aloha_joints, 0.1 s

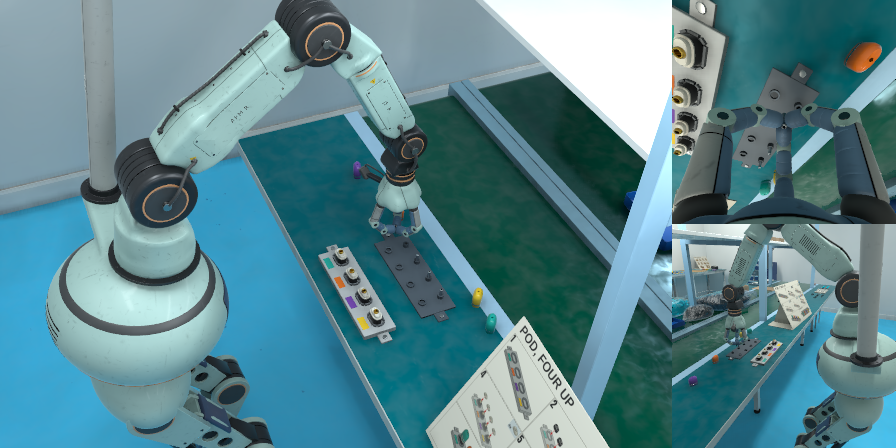R joints -3 38 107 0 27 5, 463 23 61, 0 0 -100, 100 -3 0, 3, tips 0 -10 132, 9 5 132, -8 4 132. Torso joints 274. Base. Camera -189 -1161 1348, 29 67 -69, 92 -39 1
[-0.045, 0.666, 1.862, -0.008, 0.470, 0.086, 0.02, 0.000, -0.010, 0.132, 0.009, 0.005, 0.132, -0.008, 0.004, 0.132, 0.274, 0.000, 0.000, 0.000]

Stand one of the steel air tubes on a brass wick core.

[-0.057, 0.591, 2.031, -0.015, 0.381, 0.105, 0.00, 0.000, -0.008, 0.131, 0.007, 0.004, 0.130, -0.006, 0.003, 0.130, 0.274, 0.000, 0.000, 0.000]
